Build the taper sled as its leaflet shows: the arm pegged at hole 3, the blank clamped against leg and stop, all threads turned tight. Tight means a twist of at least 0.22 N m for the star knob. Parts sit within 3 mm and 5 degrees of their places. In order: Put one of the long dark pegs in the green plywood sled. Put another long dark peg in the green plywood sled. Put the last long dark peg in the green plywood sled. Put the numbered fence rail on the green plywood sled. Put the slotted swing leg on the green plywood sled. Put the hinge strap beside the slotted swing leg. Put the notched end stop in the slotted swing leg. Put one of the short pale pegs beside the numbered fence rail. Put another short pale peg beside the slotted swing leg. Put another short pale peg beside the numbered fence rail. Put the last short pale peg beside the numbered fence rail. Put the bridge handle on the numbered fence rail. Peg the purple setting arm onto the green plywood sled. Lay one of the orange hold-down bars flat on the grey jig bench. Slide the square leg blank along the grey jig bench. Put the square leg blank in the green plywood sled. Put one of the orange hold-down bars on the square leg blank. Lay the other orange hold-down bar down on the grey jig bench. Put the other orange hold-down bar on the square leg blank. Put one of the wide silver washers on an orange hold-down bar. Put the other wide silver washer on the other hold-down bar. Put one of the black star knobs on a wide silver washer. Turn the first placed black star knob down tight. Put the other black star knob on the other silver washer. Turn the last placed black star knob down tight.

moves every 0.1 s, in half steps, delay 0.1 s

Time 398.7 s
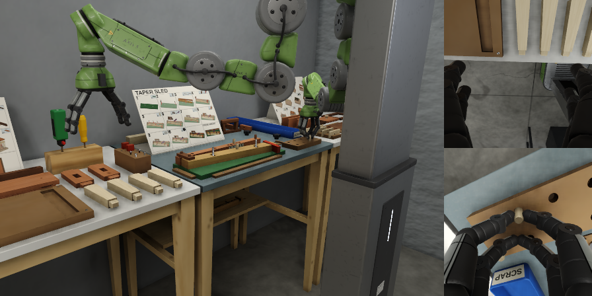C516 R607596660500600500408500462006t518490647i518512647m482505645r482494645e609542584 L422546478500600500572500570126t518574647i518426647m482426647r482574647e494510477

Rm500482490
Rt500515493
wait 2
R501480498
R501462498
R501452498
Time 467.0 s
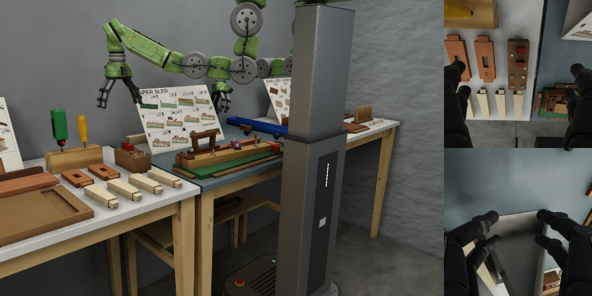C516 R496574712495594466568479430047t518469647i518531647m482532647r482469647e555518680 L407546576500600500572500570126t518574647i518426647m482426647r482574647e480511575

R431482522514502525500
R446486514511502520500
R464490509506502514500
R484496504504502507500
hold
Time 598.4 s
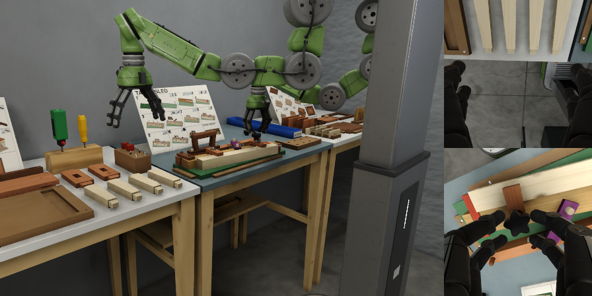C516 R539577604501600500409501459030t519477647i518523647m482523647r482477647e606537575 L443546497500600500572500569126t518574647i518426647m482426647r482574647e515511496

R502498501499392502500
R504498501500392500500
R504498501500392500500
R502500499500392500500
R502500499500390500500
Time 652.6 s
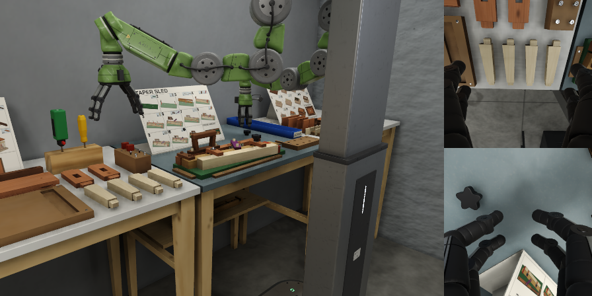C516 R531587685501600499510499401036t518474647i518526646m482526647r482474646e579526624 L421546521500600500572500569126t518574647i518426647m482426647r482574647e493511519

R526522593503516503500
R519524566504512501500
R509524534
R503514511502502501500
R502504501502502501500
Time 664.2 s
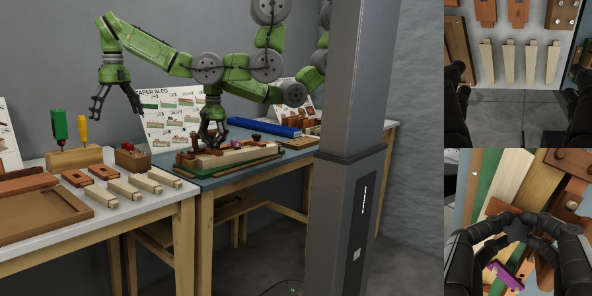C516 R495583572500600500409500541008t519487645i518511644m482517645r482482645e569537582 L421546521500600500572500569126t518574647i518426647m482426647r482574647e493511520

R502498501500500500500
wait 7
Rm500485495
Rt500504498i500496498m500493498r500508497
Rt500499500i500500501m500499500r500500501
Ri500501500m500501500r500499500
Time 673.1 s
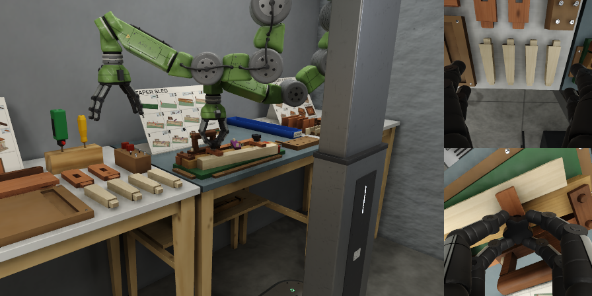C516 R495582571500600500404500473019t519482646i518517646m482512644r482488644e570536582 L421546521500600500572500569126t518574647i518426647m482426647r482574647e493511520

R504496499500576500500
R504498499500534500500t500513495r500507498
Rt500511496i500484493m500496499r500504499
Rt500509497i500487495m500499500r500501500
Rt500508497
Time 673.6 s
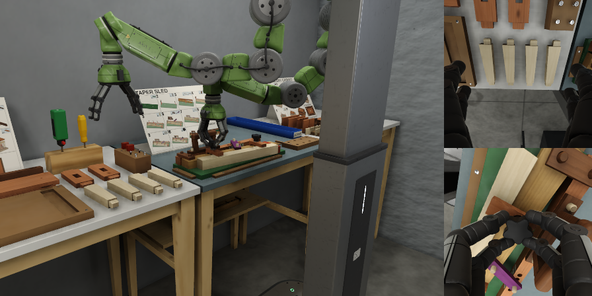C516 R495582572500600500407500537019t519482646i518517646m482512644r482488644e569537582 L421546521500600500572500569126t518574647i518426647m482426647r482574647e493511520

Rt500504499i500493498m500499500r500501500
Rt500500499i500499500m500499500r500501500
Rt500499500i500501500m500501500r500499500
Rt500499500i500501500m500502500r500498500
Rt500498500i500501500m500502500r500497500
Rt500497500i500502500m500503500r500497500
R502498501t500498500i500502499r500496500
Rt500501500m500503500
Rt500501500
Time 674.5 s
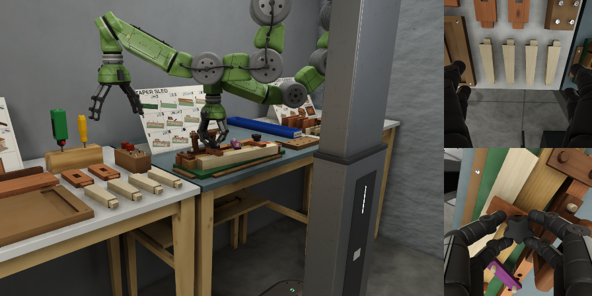C516 R495582572501600500407500537027t519478646i518521646m482515645r482485645e569537582 L421546521500600500572500569126t518574647i518426647m482426647r482574647e493511520

Ri500499500m500501500
R504488499500492500500i500499500m500499500r500501500
R504470499499478502500m500499500r500501500
R502472501499450502500
R502486501500418500500m500503500r500497500
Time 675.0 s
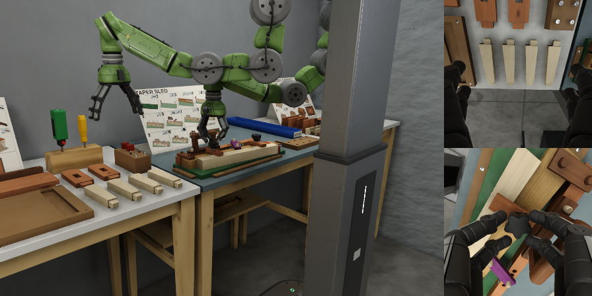C516 R495578571499600500403500524026t519479646i518521646m482516645r482484645e569536582 L421546521500600500572500569126t518574647i518426647m482426647r482574647e493511520

R504496501501398498500t500499500i500501501m500505501r500495501
R504498501500390500500t500498501r500495502
R502500499500390500500i500501501m500504502r500496502
R502498499500392500500i500501500
R504500499500392500500
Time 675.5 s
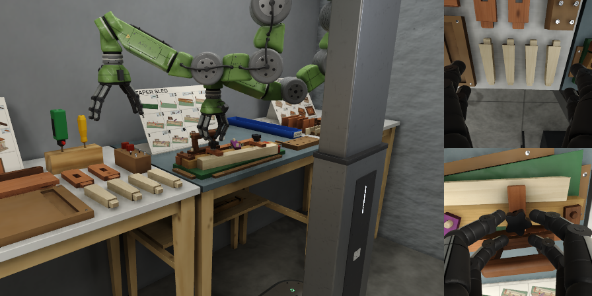C516 R495578571500600500426500433029t519477647i518522647m482522646r482478647e569533582 L421546521500600500572500569126t518574647i518426647m482426647r482574647e493511520

R504500501500392500500r500499500
R502498501500392500500
R502498501500392500500
R502498501500390500500
R504500499500390500500
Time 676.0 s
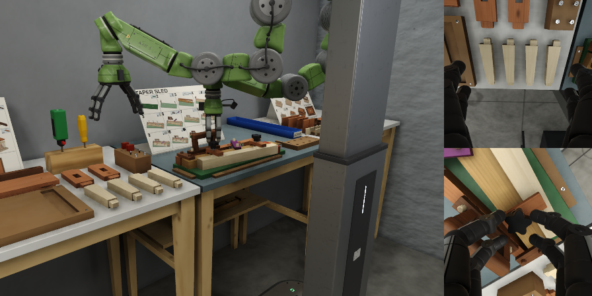C516 R495577572500600500509500400030t519477647i518523646m482523647r482477647e570530582 L421546521500600500572500569126t518574647i518426647m482426647r482574647e493511520

R504498499499392502500
R504498499499392502500
R504498501500392500500
R502498501500392500500
R502500501500392500500
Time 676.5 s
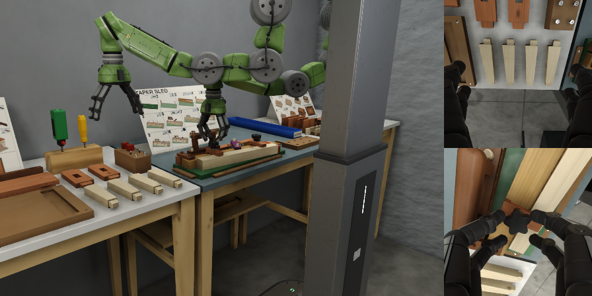C516 R495577572500600500594500467030t519477647i518523646m482523647r482477647e571527582 L421546521500600500572500569126t518574647i518426647m482426647r482574647e493511520

R502500501500390500500
R504498499499390502500
R504498499499392502500
R504498499500394500500
R502498501500392500500
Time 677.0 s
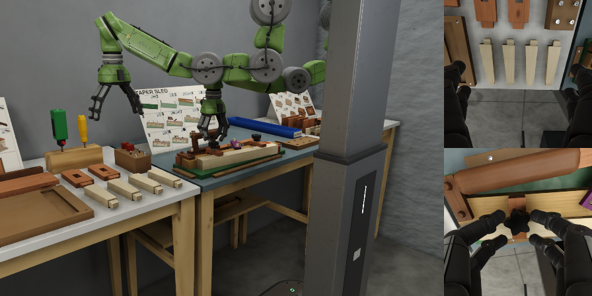C516 R495578572500600500576500565030t519477647i518523646m482523647r482477647e571524582 L421546521500600500572500569126t518574647i518426647m482426647r482574647e493511520

R502498501500392500500
R502498501500392500500
R504498499500392500500
R504498501499390502500
R504510501498410501500
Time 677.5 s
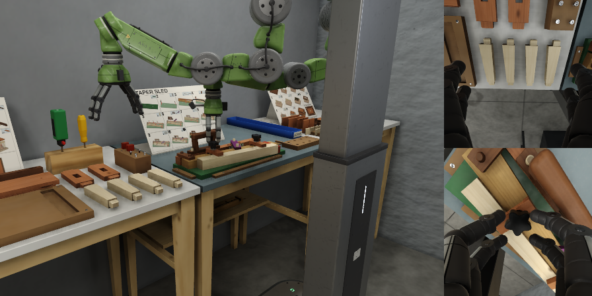C516 R495577571500600500484500599030t519477647i518523646m482523647r482477647e571520582 L421546521500600500572500569126t518574647i518426647m482426647r482574647e493511520

R504528501500440500500
R502526501500468500500
R502510499500488500500
hold
hold
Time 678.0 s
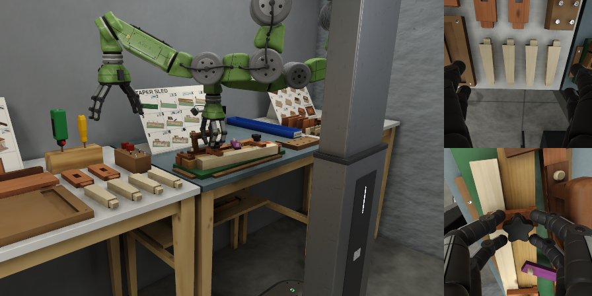C516 R495582572500600500446500584030t519477647i518523646m482523647r482477647e571519582 L421546521500600500572500569126t518574647i518426647m482426647r482574647e493511520

Rt499501500m500499500r500501500
Rt499506500i500494500m500494500r500506500
Ri500489500r500511500
R502500501t500506500m500494500r500505500
Rt500506500i500495500m500499499r500500499
Rt500503499i500497499m500493498r500507498
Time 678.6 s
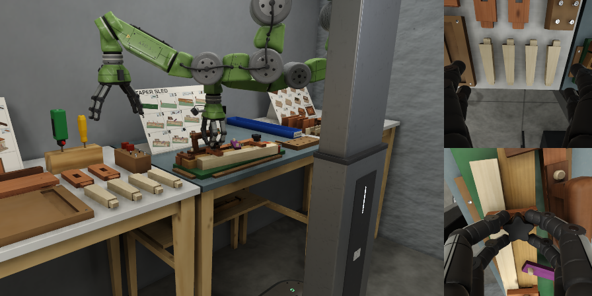C516 R495582572500600500446500584016t518483647i518515647m482520648r482482648e571520582 L421546521500600500572500569126t518574647i518426647m482426647r482574647e493511520

Rt500507497i500491496m500486495r500515495
Rt500508496i500488494m500483494r500518494
hold
R502498499499528502500t500505498
R502498499499570502500i500490496
R502498499500596500500
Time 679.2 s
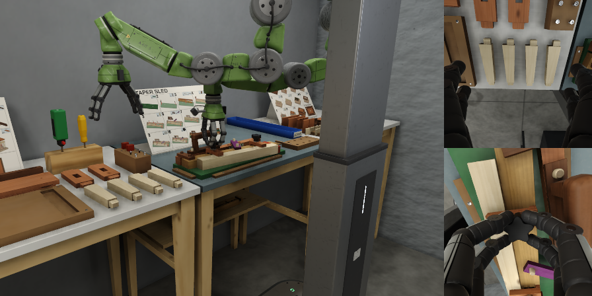C516 R495582572500600500454500589008t518488645i518512645m482518647r482483647e572520582 L421546521500600500572500569126t518574647i518426647m482426647r482574647e493511520

R502498499500604500500t500507497i500489495m500482493r500518493
R502498501500606500500t500508496i500487494m500480492r500520492
R502498501500606500500t500509496i500485493m500478491r500522491
R502498501501606502500
R502498501501606502500
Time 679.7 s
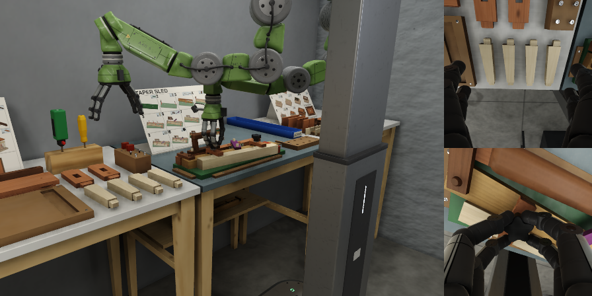C516 R495582572501600499546500589007t518488645i518512645m482518647r482483647e571524582 L421546521500600500572500569126t518574647i518426647m482426647r482574647e493511520

R502498501500604500500
R502498501500606500500
R504498499502606501500
R504498499502604501500
R504498501500604500500
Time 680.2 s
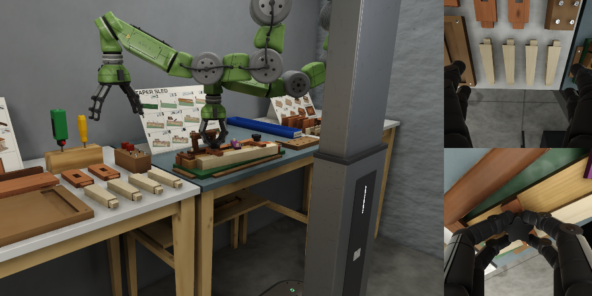C516 R495582571500600500598500518007t519488645i518512645m482518647r482483647e571528582 L421546521500600500572500569126t518574647i518426647m482426647r482574647e493511520

R504498501500606500500
R504498499501606498500
R504498499501606498500
R504498499500606500500
R504498499500604500500
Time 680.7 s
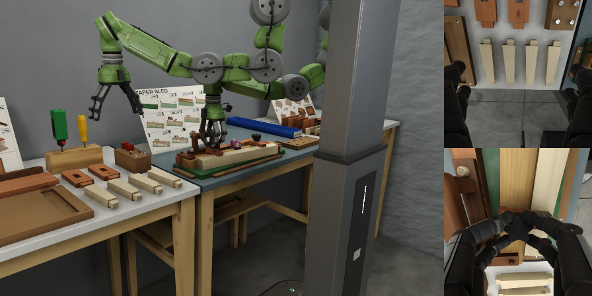C516 R495582572500600500560500420007t519488645i518511645m482518647r482483647e571531582 L421546521500600500572500569126t518574647i518426647m482426647r482574647e493511520

R504498499500604500500
R504498499501606498500
R504498499501606498500
R504498499500604500500
R504498499500604500500
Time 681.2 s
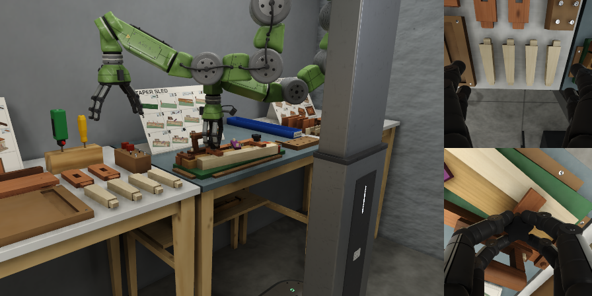C516 R495582572500600500465500406007t519488645i518511645m482518647r482483647e570534582 L421546521500600500572500569126t518574647i518426647m482426647r482574647e493511520

R504498499498606499500
R505498497498606499500
R503498497500604500500
R503498497500606500500
R503498497500604500500
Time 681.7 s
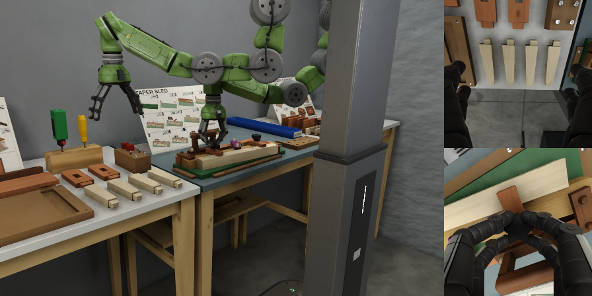C516 R495582572500600500402500479007t519488645i518511645m482518647r482483647e570536582 L421546521500600500572500569126t518574647i518426647m482426647r482574647e493511520

R503498497498576499500
R502498499498534499500i500486494r500522490
R502498499499508502500
hold
hold
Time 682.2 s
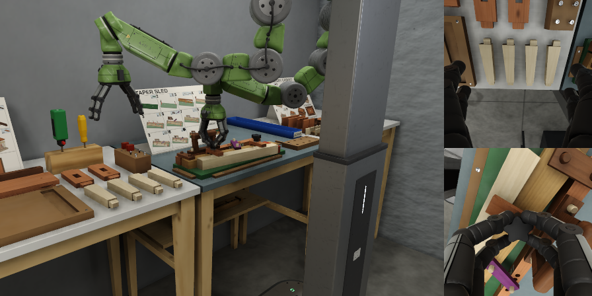C516 R495582572500600500406500534007t519488645i518511645m482518647r482483647e569537582 L421546521500600500572500569126t518574647i518426647m482426647r482574647e493511520

Rt500508496i501487494m501479491r501521491
Rt500504498i500494497m500490496r500510496
Rt500499500i500500501m500500501r500500501
Ri500501500m500501500r500499500
Rt500498500i500502500m500501500r500499500
Rt500498500i500502499m500502499r500499499e498486501
Rt500497500i500503500m500503500r500497500
R502498499t500493501i500509501m500506500r500494500
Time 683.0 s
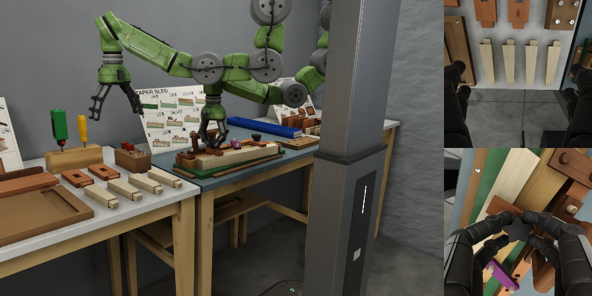C516 R495582572500600500406500534012t519485645i518514645m482521647r482480647e569537582 L421546521500600500572500569126t518574647i518426647m482426647r482574647e493511520

Rt500493501i500509501
Rm500503500r500497500
Rr500501500
R504488501500492500500t500499500m500499499
R504472501500478500500t500499500
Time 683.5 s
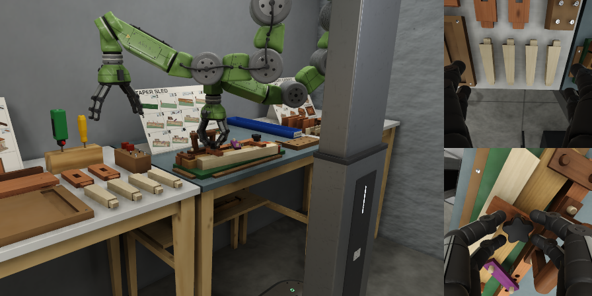C516 R495582571500600500405500533029t519478646i518523646m482525647r482476647e570537582 L421546521500600500572500569126t518574647i518426647m482426647r482574647e493511520

R502472501500450500500
R502486499500416500500
R504496499500398500500m500499500
R504498501500392500500
R502498501500390500500
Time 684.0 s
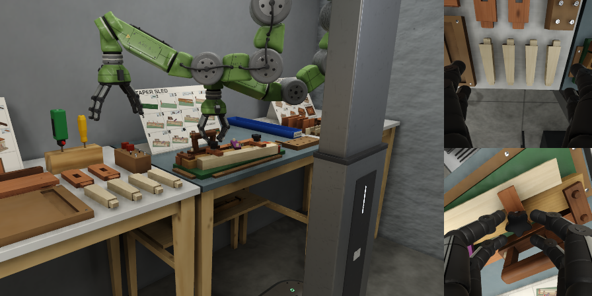C516 R495578571500600500406500466030t519477646i518523646m482524646r482477647e569534582 L421546521500600500572500569126t518574647i518426647m482426647r482574647e493511520

R502500499500392500500
R502498499500392500500
R504498501500390500500
R504498501500392500500
R502498499500392500500
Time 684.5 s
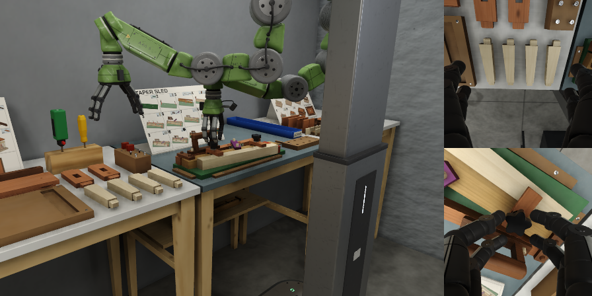C516 R495578572500600500482500402030t519477646i518523646m482523646r482477647e570531582 L421546521500600500572500569126t518574647i518426647m482426647r482574647e493511520

R502500499500392500500
R502500501500390500500
R504498501500390500500
R504498501499392502500
R502498499499392502500
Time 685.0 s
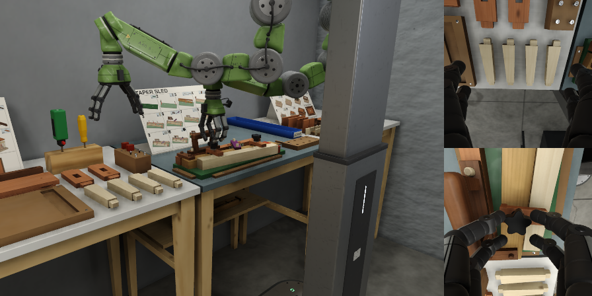C516 R495578571501600500576500435030t519477646i518523646m482523646r482477647e570528582 L421546521500600500572500569126t518574647i518426647m482426647r482574647e493511520

R504498499500392500500
R504498501500392500500
R502498501499392502500
R502500501499390502500
R504500501500390500500
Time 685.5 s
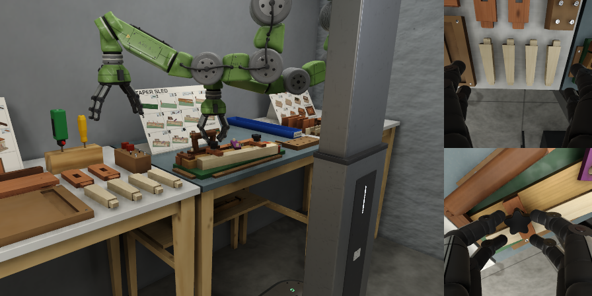C516 R495578571500600500598500521030t519477646i518523646m482523646r482477647e571525582 L421546521500600500572500569126t518574647i518426647m482426647r482574647e493511520

R504498499500392500500
R502498499500392500500
R502498501500392500500
R504498501499392502500
R504498501499392502500
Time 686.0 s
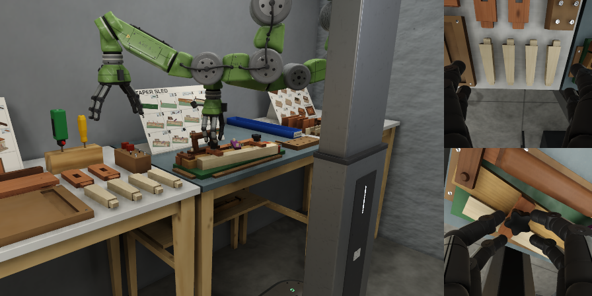C516 R495578571500600500521500598030t519477646i518523646m482523646r482477647e571521582 L421546521500600500572500569126t518574647i518426647m482426647r482574647e493511520

R504498501500392500500
R502510499500410500500
R502526499500440500500
R502526501500468500500
hold
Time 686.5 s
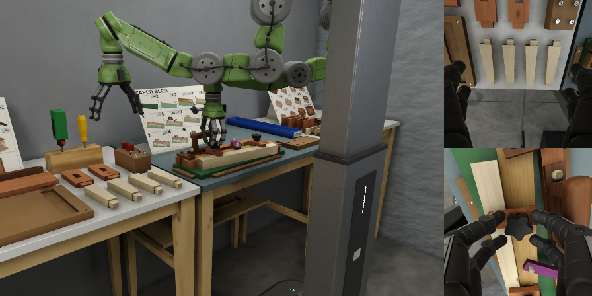C516 R495581571500600500445500584030t519477646i518523646m482523646r482477647e572519582 L421546521500600500572500569126t518574647i518426647m482426647r482574647e493511520

hold
R504498499
Rm500501500r500501499
Rt500506500i500495500m500495500r500507499
Rt500511500i500489500m500489501r500511500
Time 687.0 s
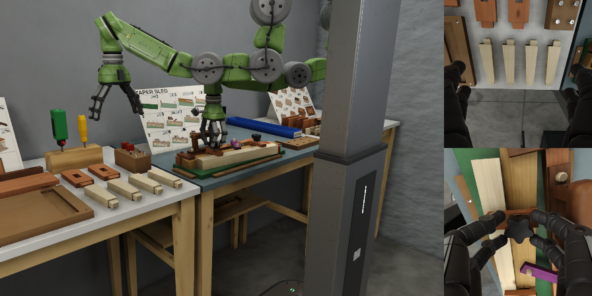C516 R495582571500600500444500583030t519477646i518523646m482523646r482478646e572519582 L421546521500600500572500569126t518574647i518426647m482426647r482574647e493511520

Rt500507500
Rt500499500i500502500m500495500r500504500
Rt500504499i500496498
Rt500510496i500487495m500493496r500508496
Rt500514495i500482493m500488494r500513494
Ri500482494m500488495r500512495
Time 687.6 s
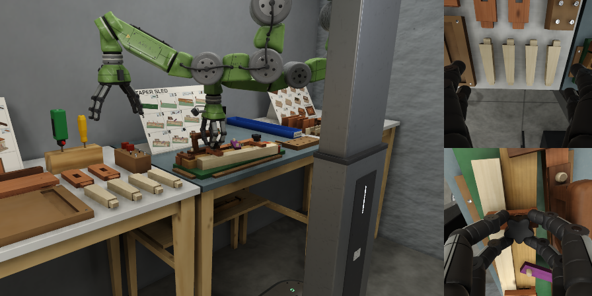C516 R495582571500600500444500583021t519483647i518520647m482514646r482487646e572519582 L421546521500600500572500569126t518574647i518426647m482426647r482574647e493511520

R504498501500528500500r500509497
R504498501500570500500
R504498501500598500500t499513495i500481493m500488495r500510496
R504498501500604500500t499514494i500480492m500486494r500512495
R504498501500606500500t499516494i500478491m500485494r500514494
